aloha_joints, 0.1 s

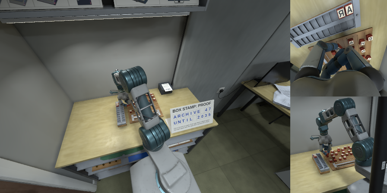R joints -18 -1 33 96 8 53 76, 617 151 82, 0 -9 -100, 45 -89 8, 13, tips 0 -16 158, -23 0 97, 0 16 159, 15 0 129. Torso joints 578. Base. Camera 19 143 752, 68 -17 -71, -24 -97 0
[-0.309, -0.017, 0.570, 1.669, 0.143, 0.930, 1.323, 0.08, 0.000, -0.016, 0.158, -0.023, 0.000, 0.097, 0.000, 0.016, 0.159, 0.015, 0.000, 0.129, 0.578, 0.000, 0.000, 0.000]

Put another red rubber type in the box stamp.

[-0.427, 0.002, 0.681, 1.482, 0.207, 1.016, 1.668, 0.00, 0.000, -0.012, 0.156, -0.023, 0.000, 0.098, 0.000, 0.008, 0.155, 0.018, 0.000, 0.125, 0.578, 0.000, 0.000, 0.000]
